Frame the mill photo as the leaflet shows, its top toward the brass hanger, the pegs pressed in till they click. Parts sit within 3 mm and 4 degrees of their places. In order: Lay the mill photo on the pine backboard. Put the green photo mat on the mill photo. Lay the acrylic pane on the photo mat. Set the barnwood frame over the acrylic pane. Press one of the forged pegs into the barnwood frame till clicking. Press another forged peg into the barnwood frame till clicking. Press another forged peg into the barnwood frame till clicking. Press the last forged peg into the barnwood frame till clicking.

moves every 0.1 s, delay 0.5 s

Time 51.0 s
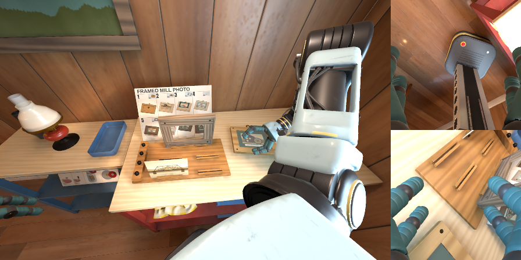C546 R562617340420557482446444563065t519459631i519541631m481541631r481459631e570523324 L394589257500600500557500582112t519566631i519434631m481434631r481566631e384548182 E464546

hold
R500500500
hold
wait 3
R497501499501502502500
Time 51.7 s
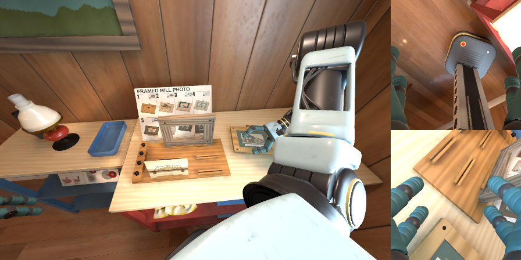C546 R562617340420558485449445566065t519459631i519541631m481541631r481459631e568523325 L394589257500600500557500582112t519566631i519434631m481434631r481566631e384548182 E464546

R489504499502505507500
R477508500504512515500e518512498
R463510503506520524500e529520496
R452509508508528531500e538529493
R445504513508536537500e546538488
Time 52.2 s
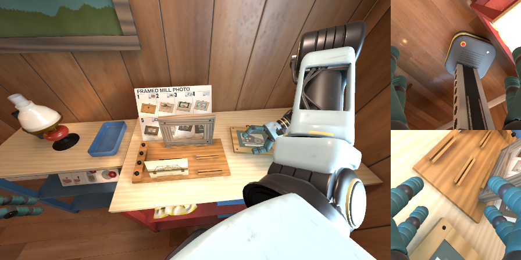C546 R562617340420558485449445566065t519459631i519541631m481541631r481459631e568523325 L394589257500600500557500582112t519566631i519434631m481434631r481566631e384548182 E464546

R443498518505544539500e549548483
R447492522501550540500e548556478
R454488524495552539500e543563474
R463487523489552537500
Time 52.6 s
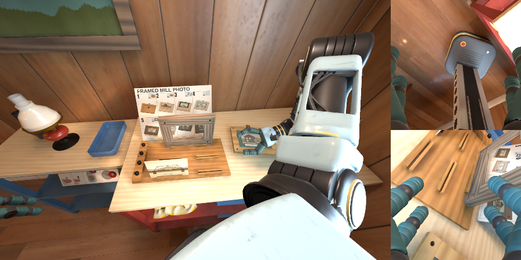C546 R553619342409541501471434570065t519459631i519541631m481541631r481459631e574527325 L394589257500600500557500582112t519566631i519434631m481434631r481566631e384548182 E464546

R470487519483548535500
R475490513478541532500e516568469
R478492508476533528500e508562470
R482493503477525524500e502552473
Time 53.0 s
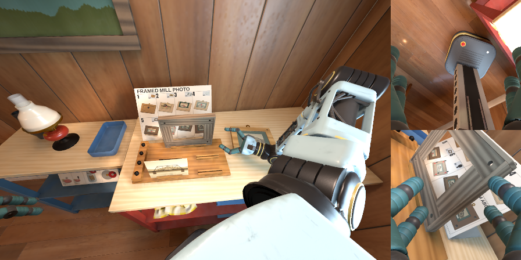C546 R533618349414497550539433563065t519459631i519541631m481541631r481459631e589541319 L394589257500600500557500582112t519566631i519434631m481434631r481566631e384548182 E464546

R485494500480517519500e498541478
R488495498485510515500
R493497498491505509500
hold
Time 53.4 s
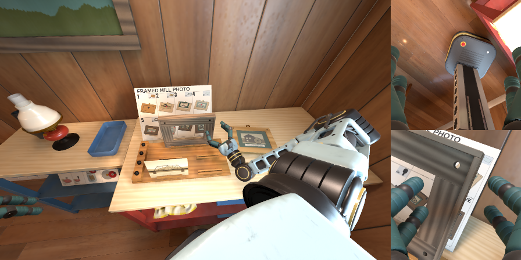C546 R524614357458484589588470536065t519459631i519541631m481541631r481459631e600565309 L394589257500600500557500582112t519566631i519434631m481434631r481566631e384548182 E464546

hold
hold
hold
hold
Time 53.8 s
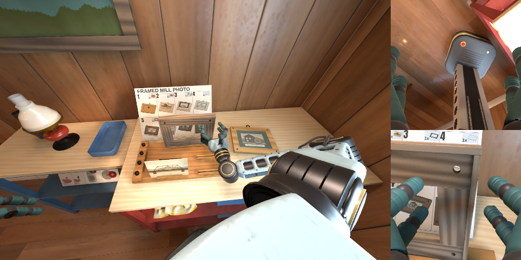C546 R519612358480499598598498520065t519459631i519541631m481541631r481459631e600581301 L394589257500600500557500582112t519566631i519434631m481434631r481566631e384548183 E464546

R501511498
R501522498
R501529499
R500527502
R500519510500501500500
R499510516
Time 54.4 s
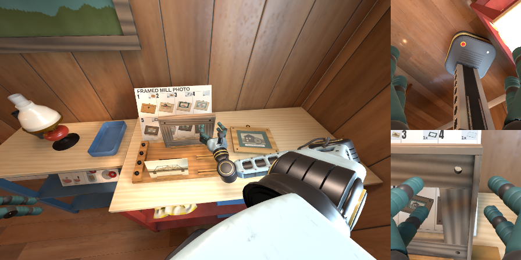C546 R519612358480500598598500520065t519459631i519541631m481541631r481459631e600582301 L394589257500600500557500582112t519566631i519434631m481434631r481566631e384548182 E464546

R499503518
R499500516
R500499510
hold
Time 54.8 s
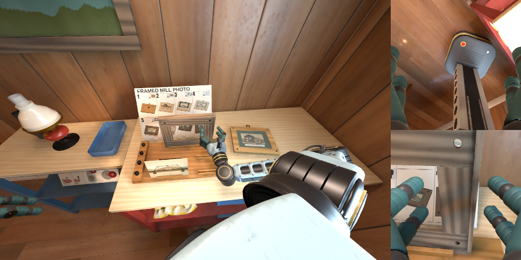C546 R519620358481500598598500519065t519459631i519541631m481541631r481459631e598588297 L394589257500600500557500582112t519566631i519434631m481434631r481566631e384548182 E464546

hold
hold
Rt500505500i500495500m500495500r500506500
hold
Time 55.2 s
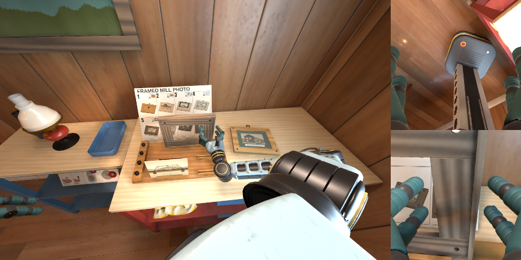C546 R518623364481500598598500519065t519459631i519541631m481541631r481459631e597591297 L394589257500600500557500582112t519566631i519434631m481434631r481566631e384548182 E464546

Rt500505500i500495500m500495500
Rt500505500i500495500m500495500r500505500
Rt500505500i500495500m500495500r500505500
Rt500505500i500495500m500495500r500505500
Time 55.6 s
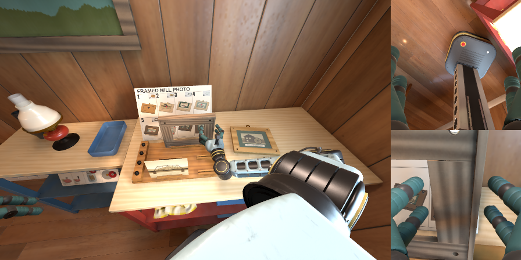C546 R518623365481500598598500519065t519460631i519541631m481541631r481459631e597590298 L394589257500600500557500582112t519566631i519434631m481434631r481566631e384548182 E464546

Rt500505500i500495500m500495500r500505500
Rt500501500i500499500m500499500r500501500
Rt500514497i500478495m500478495r500521495
Rt500527490i500458482m500459483r500540483
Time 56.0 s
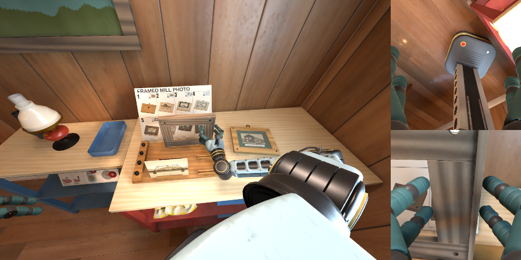C546 R518623365481500598598500519052t519466631i519535631m481535631r481466631e597590298 L394589257500600500557500582112t519566631i519434631m481434631r481566631e384548182 E464546

R501498499t500536483i500447469m500448470r500551470
R501488499t500535484
R501477500
R504469500498499501500i500449470r500549471
R508469501495499501500
R517480504489500501500
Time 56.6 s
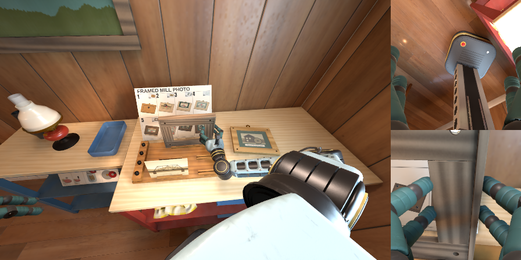C546 R518623365482500598598500518044t519471630i519531631m481531631r481471631e597590298 L394589257500600500557500582112t519566631i519434631m481434631r481566631e384548182 E464546

R524492506484501501500
R527502507480501501500e473389555
R528506507479501500500
R535505510479503499500
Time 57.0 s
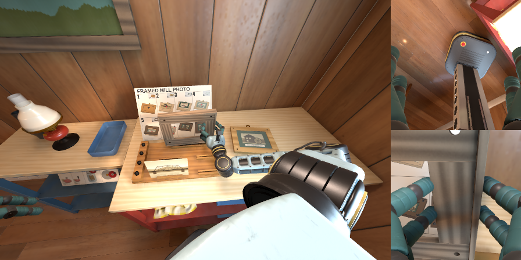C546 R519616365481502598598500519043t518471630i519531631m481531631r481471631e598586300 L394589257500600500557500582112t519566631i519434631m481434631r481566631e384548182 E464546

R544503511478504499500
R550501512477504500500e464418489
R555499512476504500500e467428480
R558497513475504500500e477441473
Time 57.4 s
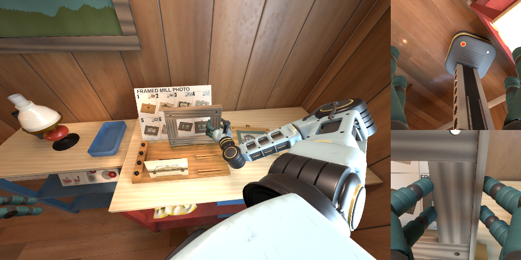C546 R526614367480520596598504519043t518471630i519531631m481531631r481471631e597559313 L394589257500600500557500582112t519566631i519434631m481434631r481566631e384548182 E464546

R562494513475504500500e492456466
R566492512476504500500
R569491510476504500500
R569495507476504500500
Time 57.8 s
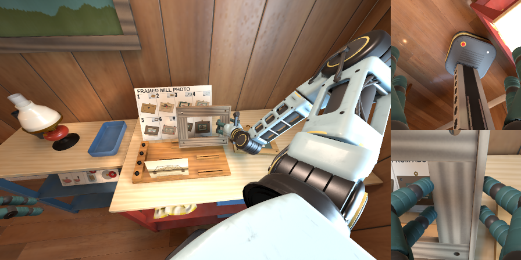C546 R540617371482545588598507516043t518471630i519531631m481531631r481471631e585527318 L394589257500600500557500582112t519566631i519434631m481434631r481566631e384548182 E464546

R567500505476503499500
R563507503476503499500e538527483
R558512501476503499500e533533493
R555516500476503500500e525536504
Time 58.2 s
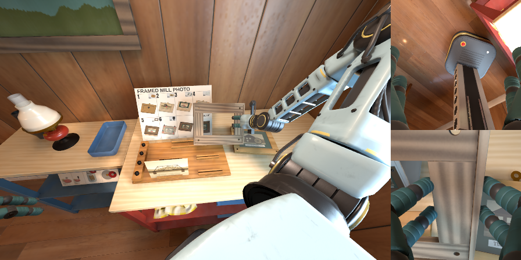C546 R561616375485568572599510511043t518471630i519531631m481531631r481471631e580510307 L394589257500600500557500582112t519566631i519434631m481434631r481566631e384548182 E464546

R552519499476502500500
R549521499476502500500
R547523498476502500500
R542526497478502500500
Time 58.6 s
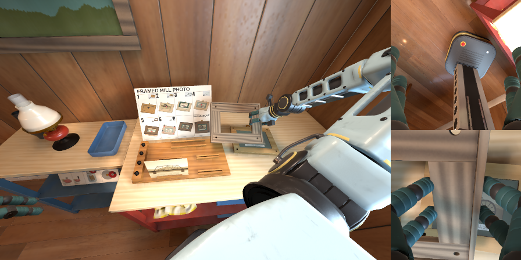C546 R583617377488586550599512504043t518471630i519531631m481531631r481471631e592513298 L394589257500600500557500582112t519566631i519434631m481434631r481566631e384548182 E464546

R536529497481501500500
R525529496487501500500
R515527497493501500500
R506519497
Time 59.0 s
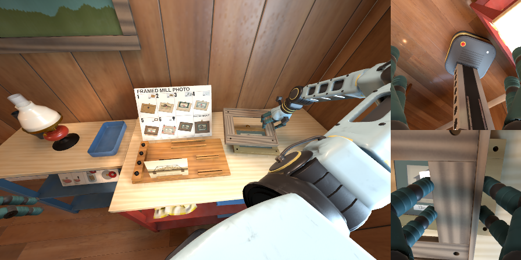C546 R601624376489597523599511498043t519471630i519531631m481531631r481471631e599525300 L394589257500600500557500582112t519566631i519434631m481434631r481566631e384548182 E464546

R501510498499500501500
hold
hold
hold
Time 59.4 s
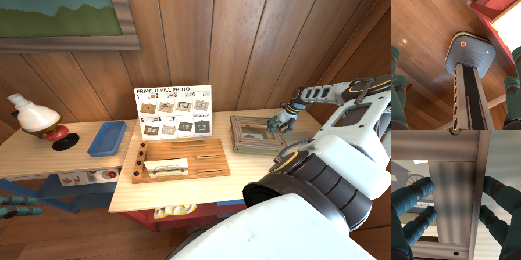C547 R613634375490599502599510494043t519471630i519531631m481531631r481471631e599541309 L394589257500600500557500582112t519566631i519434631m481434631r481566631e384548182 E464546

R498506499500500500500
R497513499499500500500
R497517499499500500500
R498515499
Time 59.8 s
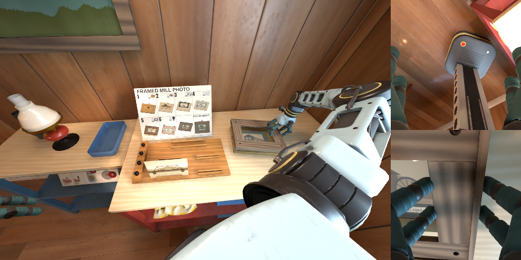C546 R614638375490599500599510494043t519471630i519531631m481531631r481471631e599547310 L394589257500600500557500582112t519566631i519434631m481434631r481566631e384548182 E464546

R498512499t500533486i500448469m500449469
R499509499500500500500
R499508498
R500507498
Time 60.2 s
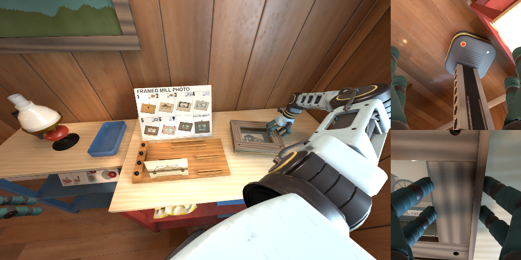C546 R613641375491600500599509494043t519471630i519531631m481531631r481471631e599548311 L394589257500600500557500582112t519566631i519434631m481434631r481566631e384548182 E464546

hold
R500501499
hold
hold
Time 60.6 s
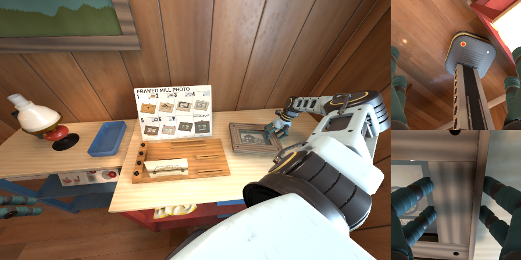C546 R613646375491600499599509494043t519471630i519531631m481531631r481471631e598553312 L394589257500600500557500582112t519566631i519434631m481434631r481566631e384548182 E464546

hold
hold
hold
R499497498
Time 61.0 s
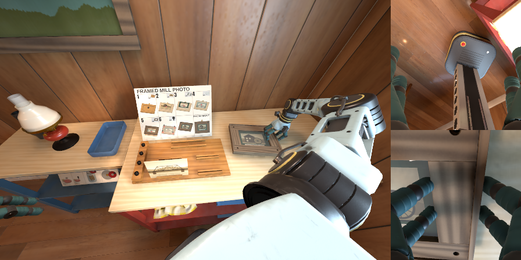C546 R613648375492600499599508494043t519471630i519531631m481531631r481471631e598555312 L394589257500600500557500582112t519566631i519434631m481434631r481566631e384548182 E464546

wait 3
R499499499500500500500t500526491i500458481m500458481r500540482
Rt500509498i500484496m500484496r500515496
Rt500499500i500501500m500501500r500499500
Rt500497500i500503500m500503500r500497500
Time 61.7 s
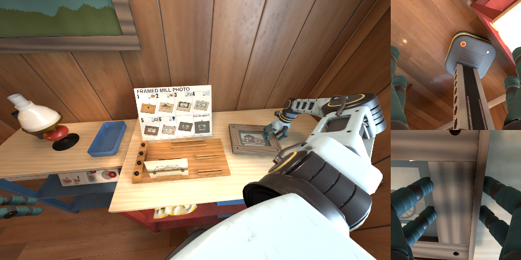C546 R613648375492600499599508494043t519471630i519531631m481531631r481471631e598555312 L394589257500600500557500582112t519566631i519434631m481434631r481566631e384548182 E464546

R500498498t500496500i500504500m500504500r500495500
Rt500492500i500507500m500507500r500492500
Rt500493501
Ri500503500m500503500
hold
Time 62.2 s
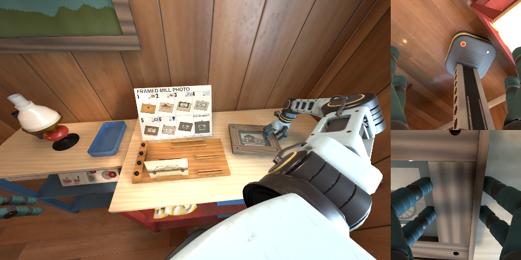C546 R613648376492600499599508494046t519470630i519532631m481532631r481470631e598555312 L394589257500600500557500582112t519566631i519434631m481434631r481566631e384548182 E464546

hold
R500497499
R500487499
R500476499
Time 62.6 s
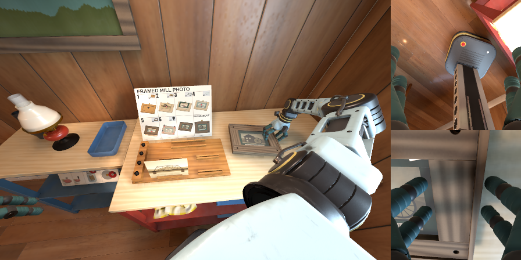C546 R613648376492600499599508494060t519462630i519539631m481538631r481463631e598555312 L394589257500600500557500582112t519566631i519434631m481434631r481566631e384548182 E464546

R500471498
R499474498
R499483498
hold
hold
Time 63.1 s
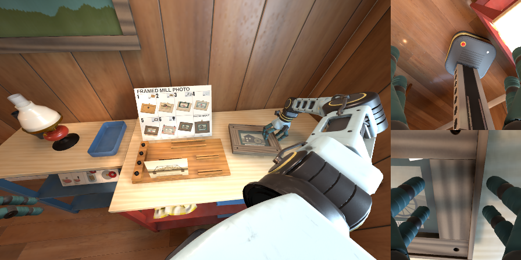C546 R613646376492600499599508494062t519461631i519539631m481539631r481461631e598554312 L394589257500600500557500582112t519566631i519434631m481434631r481566631e384548182 E464546

hold
R491491495500498500500t500506500i500494500m500494500r500506500
R480482491500496499500t500512500i500488500m500488500r500512500
R468470485500493499500t500512500i500488500m500488500r500512500
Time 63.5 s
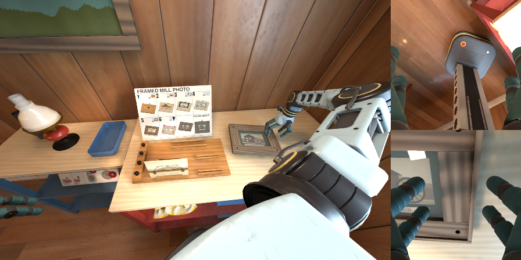C546 R613638376492600499599508494062t519461631i519539631m481539631r481461631e599547311 L394589257500600500557500582112t519566631i519434631m481434631r481566631e384548182 E464546

R459463481500491499500t500512500i500488500m500488500r500512500
R455460479500490499500t500511500i500488500m500488500r500512500
R453459478499489499500t500505499i500492499m500493499r500507499e490455484
R453459477499489499500t500516494i500476491m500476491r500524491
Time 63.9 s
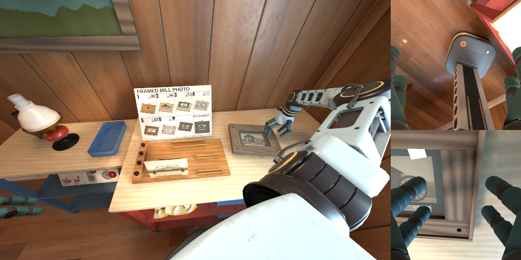C547 R611637375492600499600508495056t519464631i519537631m481536631r481464631e599546310 L394589257500600500557500582112t519566631i519434631m481434631r481566631e384548182 E464546

R453459477499489499500t500504499i500494499m500494499r500505499
R453459476499489499500t500512496i500482493m500482493r500518493
R453459476498489499500t500494503i500509504m500508504r500492504
R453459475498489499500
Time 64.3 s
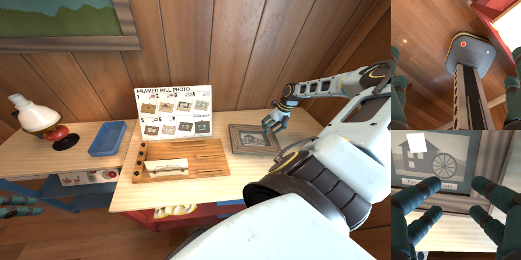C546 R598625369494600499600506505026t519479631i519522631m481522631r481478631e598531306 L394589257500600500557500582112t519566631i519434631m481434631r481566631e384548182 E464546

R453460474498488499500e502490478
R454460474498488499500e509499479
R455460473499488499500i500502500e514506482
R456461472499487499500e514509488
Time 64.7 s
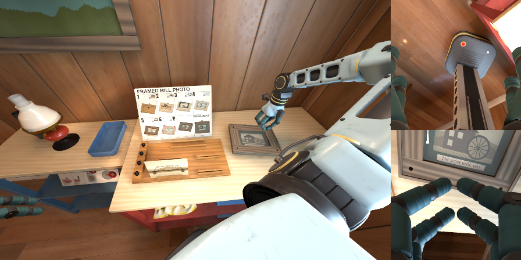C546 R582611362497600498598504518000t519490628i519506627m481507627r481493626e594517299 L394590257500600500557500582112t519566631i519434631m481434631r481566631e384548182 E464546

R456462471499487499500m500501500e511510494
R459465472499487499500e505506498
R463469474498488499500
R469474477498490499500
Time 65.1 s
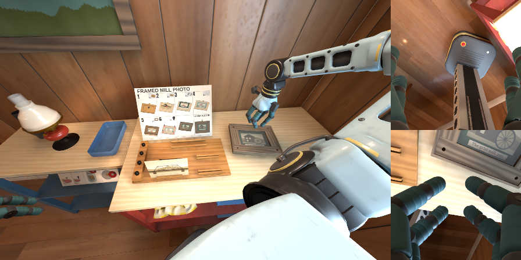C546 R566597353499600496595502532019t519482631i519518631m481517631r481483631e593511292 L394589257500600500557500582112t519566631i519434631m481434631r481566631e384548182 E464546

R476480481499492499500
R485487487499495500500
hold
hold
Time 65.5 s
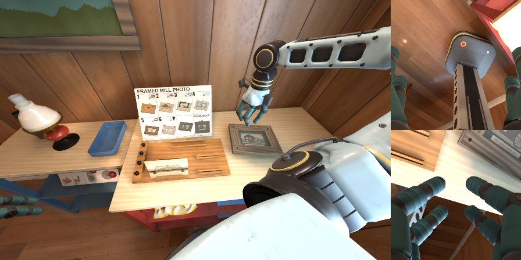C546 R551585344502600496589500546020t519482631i519518631m481518631r481483631e597513288 L394589257500600500557500582112t519566631i519434631m481434631r481566631e384548183 E464546

hold
hold
hold
hold
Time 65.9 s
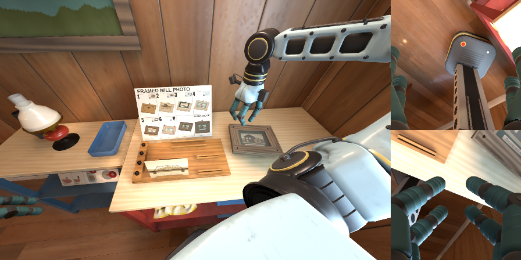C546 R543578338504600495585499553020t519482631i519518631m481518631r481483631e596512288 L394589257500600500557500582112t519566631i519434631m481434631r481566631e384548183 E464546

R501500499
hold
hold
R501500499
R500502498499499501500
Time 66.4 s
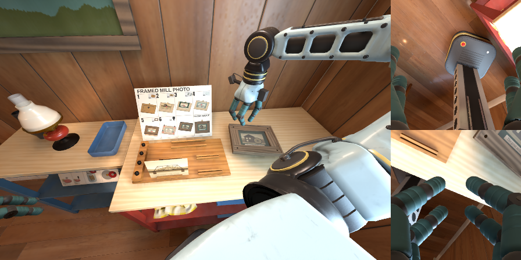C546 R543578338503600494584500554020t519482631i519518631m481518631r481483631e596512288 L394589257500600500557500582112t519566631i519434631m481434631r481566631e384548182 E464546

R499506497497496503500
R497512496495493506500e509517509
R495517494492489509500e513526514
R491523492489485512500e515534519
R485528488487481515500e514540523
R478532484486477517500e511548528
R471535481486473519500e507555532
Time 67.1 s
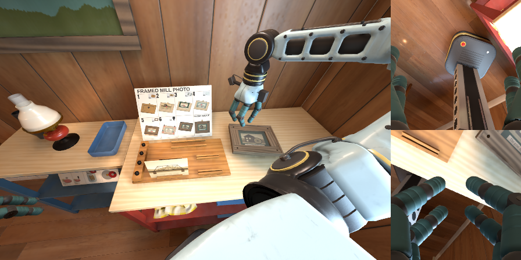C546 R543579338502600492583503556020t519482631i519518631m481518631r481483631e596513289 L394589257500600500557500582112t519566631i519434631m481434631r481566631e384548183 E464546

R463535479486470521500e499560537
R455534479486469522500e490564541
R448530483487471521500
R441527490490474518500e467563546
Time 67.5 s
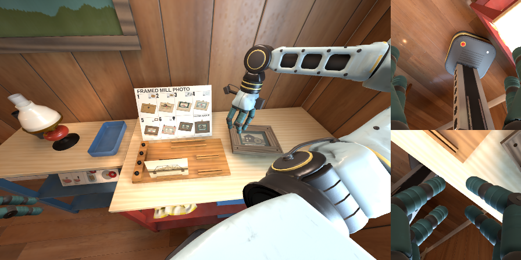C546 R539588334489597479569523568020t519482631i519518631m481518631r481483631e601523295 L394589257500600500557500582112t519566631i519434631m481434631r481566631e384548182 E464546

R434523497492479514500e453556546
R427520502495483510500e440547545
R422517502498486504500e427536543
R419514499502486500500e419526537
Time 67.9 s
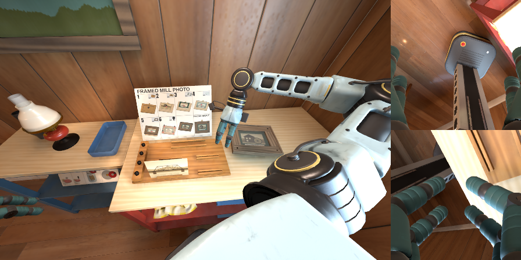C546 R525600327478587456534549581020t519482631i519518631m481518631r481483631e601543307 L394589257500600500557500582112t519566631i519434631m481434631r481566631e384548182 E464546

R419510494506486497500e412512531
R420506489510485494500e407499523
R424502486514485492500e406488514
R430498484518485491500e409481504
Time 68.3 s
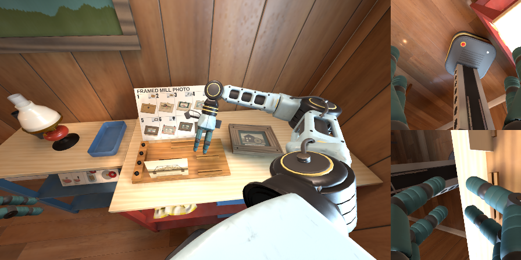C546 R502607326478578442504560580020t519482631i519518631m481518631r481483631e587564323 L394589257500600500557500582112t519566631i519434631m481434631r481566631e384548182 E464546

R437495484521486491500e415474495
R444493485523488491500e421471487
R451491488524490492500e429469481
R458489490525492493500e439470477
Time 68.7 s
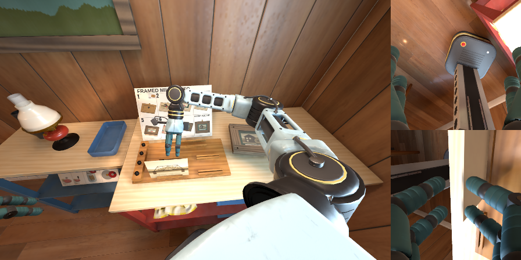C547 R475611324493582444491556583020t519482631i519518631m481518631r481483631e557570334 L395589257500600500557500582112t519566631i519434631m481434631r481566631e384548182 E464546

R465487493524493494500e449471475 Le500499502
R472486495522495495500e459475475
R478487497520497496500e466478476
R484488499516498498500
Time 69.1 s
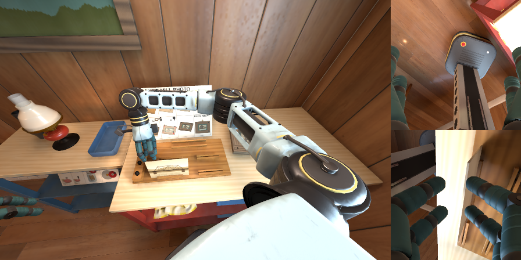C546 R454611319512593465482537591020t519482631i519518631m481518631r481483631e528563334 L395590257500600500557500582112t519566631i519434631m481434631r481566631e385548182 E464546

R489491499512498499500
R494494500507499500500
hold
R501499500501500500500
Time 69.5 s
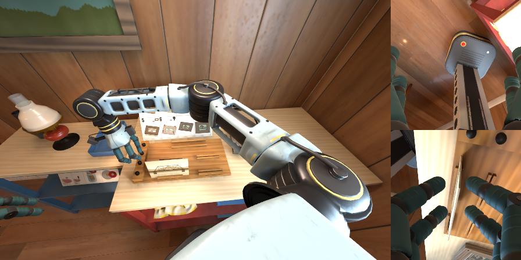C546 R442607318521597492475513596020t519482631i519518631m481518631r481483631e509553326 L395590257500600500557500582112t519566631i519434631m481434631r481566631e385548182 E464546

hold
hold
hold
hold
